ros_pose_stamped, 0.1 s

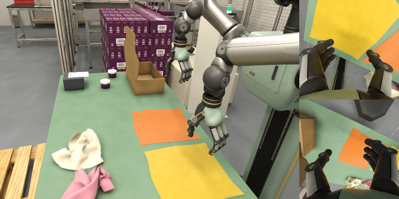R 426 -218 186, 0 0 -100, -44 90 0, 85, tips 0 -56 145, 23 47 146, 0 47 146, -23 47 146. L 478 179 112, -1 1 -100, 44 -90 -1, 84, tips 0 56 146, 23 -46 147, 0 -46 147, -23 -46 147. Base. Camera 836 689 587, -26 -84 -48, -96 27 4
right_pose: {position: {x: 0.4257, y: -0.2185, z: 0.1857}, orientation: {x: -0.224, y: 0.975, z: 0.001, w: 0.002}}
right_gripper: {position: 0.0851}
right_thumb: {thumb_x: 0.0000, thumb_y: -0.0559, thumb_z: 0.1453}
right_index: {index_x: 0.0230, index_y: 0.0469, index_z: 0.1464}
right_middle: {middle_x: 0.0000, middle_y: 0.0469, middle_z: 0.1464}
right_ring: {ring_x: -0.0230, ring_y: 0.0469, ring_z: 0.1464}
left_pose: {position: {x: 0.4779, y: 0.1793, z: 0.1120}, orientation: {x: -0.974, y: -0.228, z: 0.002, w: 0.004}}
left_gripper: {position: 0.0843}
left_thumb: {thumb_x: 0.0000, thumb_y: 0.0559, thumb_z: 0.1457}
left_index: {index_x: 0.0230, index_y: -0.0461, index_z: 0.1469}
left_middle: {middle_x: 0.0000, middle_y: -0.0461, middle_z: 0.1469}
left_ring: {ring_x: -0.0230, ring_y: -0.0461, ring_z: 0.1469}
base: {forward: 0.0000, left: 0.0000, turn_left: 0.000}

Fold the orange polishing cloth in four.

right_pose: {position: {x: 0.4451, y: -0.2147, z: 0.1767}, orientation: {x: -0.282, y: 0.960, z: 0.001, w: 0.003}}
right_gripper: {position: 0.0663}
right_thumb: {thumb_x: 0.0000, thumb_y: -0.0463, thumb_z: 0.1447}
right_index: {index_x: 0.0230, index_y: 0.0352, index_z: 0.1464}
right_middle: {middle_x: 0.0000, middle_y: 0.0352, middle_z: 0.1464}
right_ring: {ring_x: -0.0230, ring_y: 0.0352, ring_z: 0.1464}
left_pose: {position: {x: 0.4949, y: 0.1592, z: 0.1074}, orientation: {x: -0.958, y: -0.288, z: 0.000, w: 0.004}}
left_gripper: {position: 0.0662}
left_thumb: {thumb_x: 0.0000, thumb_y: 0.0468, thumb_z: 0.1447}
left_index: {index_x: 0.0230, index_y: -0.0347, index_z: 0.1469}
left_middle: {middle_x: 0.0000, middle_y: -0.0347, middle_z: 0.1469}
left_ring: {ring_x: -0.0230, ring_y: -0.0347, ring_z: 0.1469}
base: {forward: 0.0001, left: 0.0000, turn_left: 0.000}
